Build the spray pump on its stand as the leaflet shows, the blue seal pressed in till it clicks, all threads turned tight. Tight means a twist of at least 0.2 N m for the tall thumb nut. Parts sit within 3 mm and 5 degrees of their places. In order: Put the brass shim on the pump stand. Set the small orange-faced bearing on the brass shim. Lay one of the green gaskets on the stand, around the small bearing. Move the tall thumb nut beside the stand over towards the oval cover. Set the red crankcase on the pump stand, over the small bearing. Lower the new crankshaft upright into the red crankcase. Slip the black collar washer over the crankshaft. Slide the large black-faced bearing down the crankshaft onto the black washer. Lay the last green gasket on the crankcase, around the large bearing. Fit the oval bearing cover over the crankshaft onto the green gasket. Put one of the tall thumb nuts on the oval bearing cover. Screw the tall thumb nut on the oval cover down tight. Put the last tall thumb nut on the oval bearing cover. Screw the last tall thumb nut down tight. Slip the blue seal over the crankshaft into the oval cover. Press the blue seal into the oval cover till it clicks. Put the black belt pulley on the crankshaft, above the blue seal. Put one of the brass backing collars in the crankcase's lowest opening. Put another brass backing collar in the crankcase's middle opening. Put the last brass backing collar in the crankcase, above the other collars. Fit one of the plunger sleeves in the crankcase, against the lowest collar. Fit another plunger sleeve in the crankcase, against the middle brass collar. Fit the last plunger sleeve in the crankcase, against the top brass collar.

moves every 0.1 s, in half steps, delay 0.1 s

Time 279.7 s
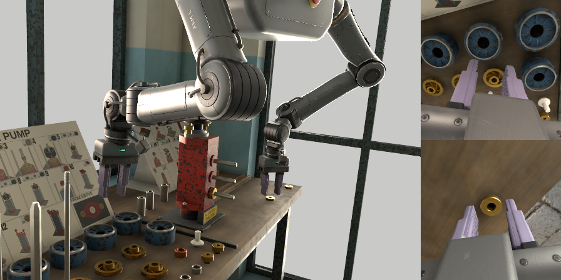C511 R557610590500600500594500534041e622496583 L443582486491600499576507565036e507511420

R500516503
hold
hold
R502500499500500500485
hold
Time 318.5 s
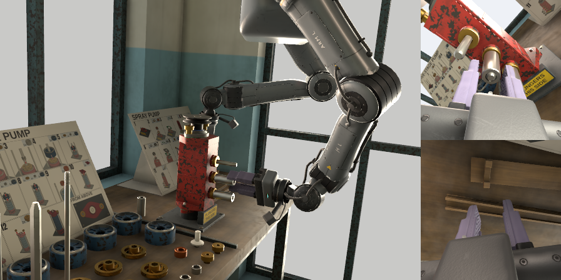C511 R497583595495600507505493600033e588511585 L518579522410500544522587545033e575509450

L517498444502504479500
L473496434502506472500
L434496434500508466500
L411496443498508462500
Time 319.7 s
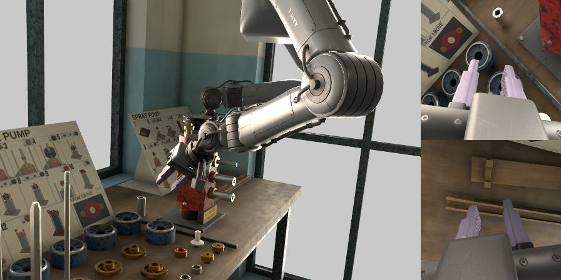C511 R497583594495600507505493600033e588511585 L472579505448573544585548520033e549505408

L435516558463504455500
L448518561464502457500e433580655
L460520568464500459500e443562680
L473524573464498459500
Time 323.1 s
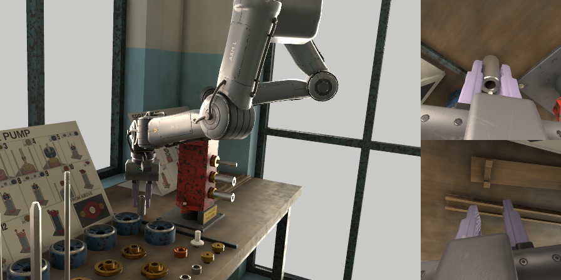C511 R497583595495600507505493600033e588511585 L454604534500600500600500508025e510528467

L500416444532506529500
L511436426539506538500
L525456424543504543500e577462325
L545470432544502545500e578434320
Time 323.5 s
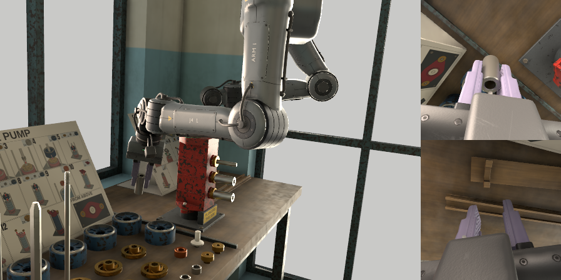C511 R498583595495600507505493600033e588511585 L455586524481596521598518506025e526528447

L564476438542498546500e585416347
L580480443537494550500e595412389
L593480451533492550500e599418432
L603482462526488548500
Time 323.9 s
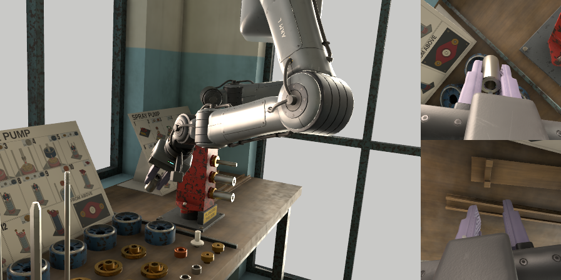C511 R497583594495600507505493600033e588511585 L467581510451573548587547517025e544511414

L609484470522486545500
L613484484518488543500
L616482494514488541500
L614480503510488539500
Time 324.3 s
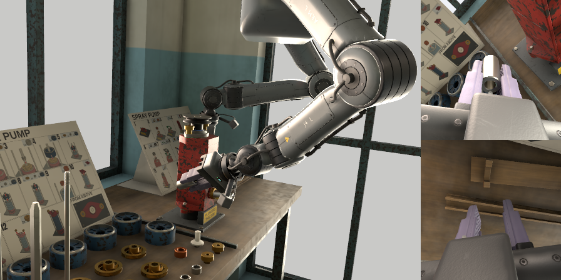C511 R498583595495600507505493600033e588511585 L491576503427542553564568534025e563499411

L615480510507488537500
L613478521505490535500
L610476530504490537500
L594476536500492532500
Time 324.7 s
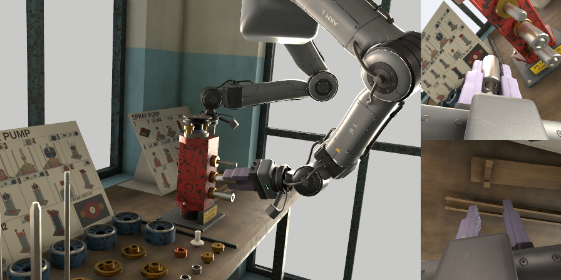C511 R498583595495600507505493600033e588511585 L516572505414517548540581543025e578496424

L572476542500494524500
L530484540500496514500
L494492533
L481496521
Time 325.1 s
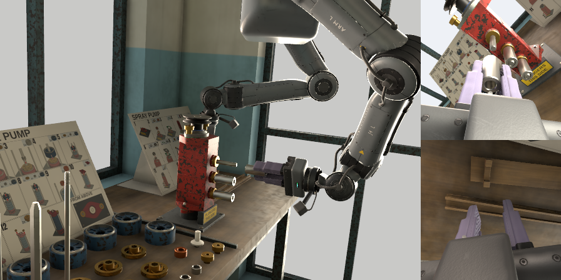C511 R498583595495600508505493600033e588511585 L532567514410500544522587545025e585497441

L487498509
L495500503
hold
hold
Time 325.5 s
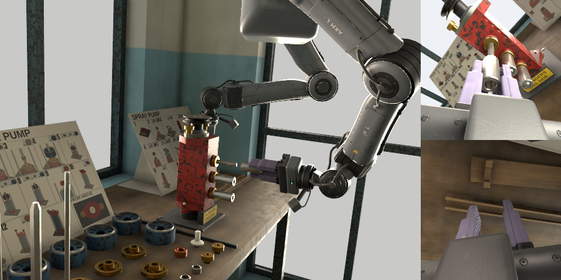C511 R498583595495600507505493600033e588511585 L529567517410500544522587545025e584498441

hold
L486500505
L474500511
L465500517
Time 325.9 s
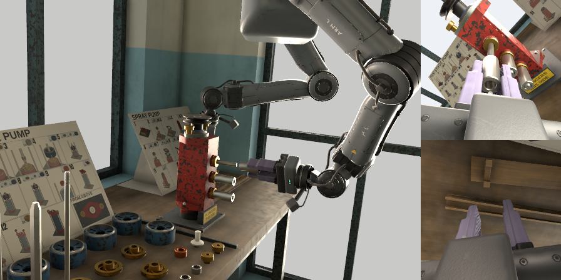C511 R498583595495600507505493600033e588511585 L527567517410500544522587545025e583499441

L464498518
L456498521
L448500524
L455500522
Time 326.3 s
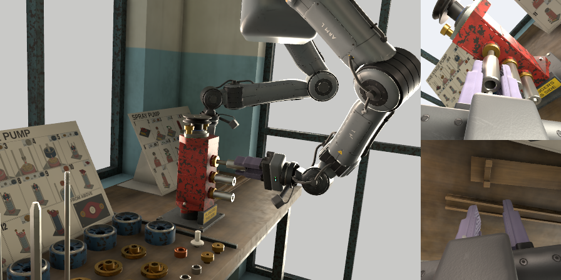C511 R498583595495600507505493600033e588511585 L518567522410500544522587545025e580502441

L467500516
L483498507
hold
L498500501
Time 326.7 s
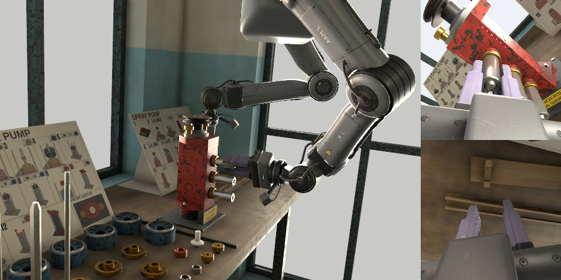C511 R498583595495600507505493600033e588511585 L513567524410500544522587545025e577505442

hold
L498500501500500500510
L498500501500500500508
hold
hold
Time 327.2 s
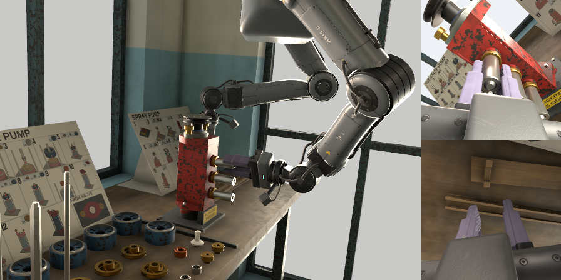C511 R498583595495600507505493600033e588511585 L513567525410500544522587545025e577505442

hold
hold
L506500498
L531500485
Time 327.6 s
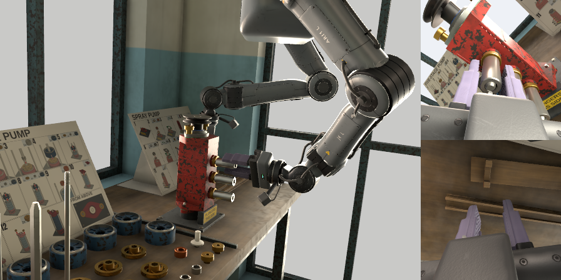C511 R497583595495600507505493600033e588511585 L513567525410500544522587545033e577505442

L560500470
L577500463
L578500462
L564500469
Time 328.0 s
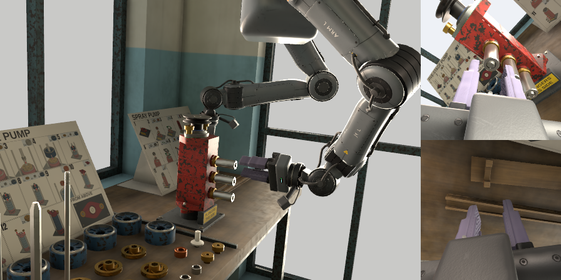C511 R498583595495600507505493600033e588511585 L526567518410500544522587545033e581501441

L548500478
L525500487
hold
hold
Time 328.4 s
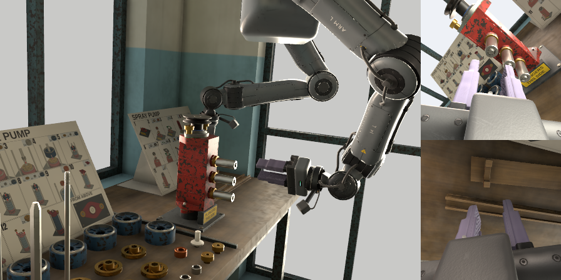C511 R498583595495600507505493600033e588511585 L534567514410500544522587545033e586496442

hold
L501500502
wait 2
L501502502
hold
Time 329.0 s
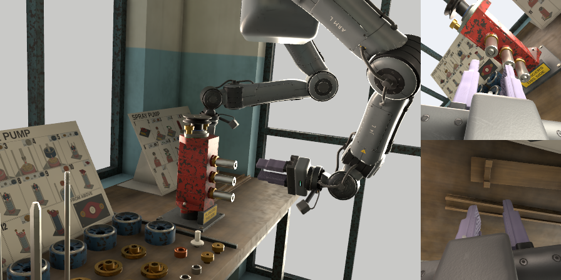C511 R497583595495600507505493600033e588511585 L534567514410500544522587545033e586496442

hold
hold
hold
hold
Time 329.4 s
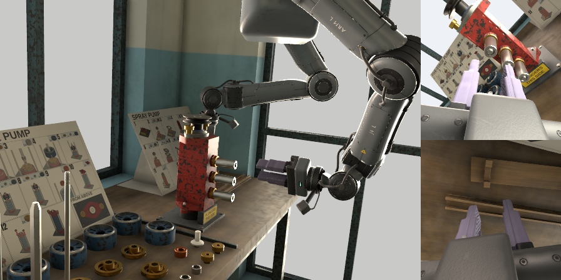C511 R498583595495600507505493600033e588511585 L534567514410500544522587545033e586496442

hold
hold
hold
hold
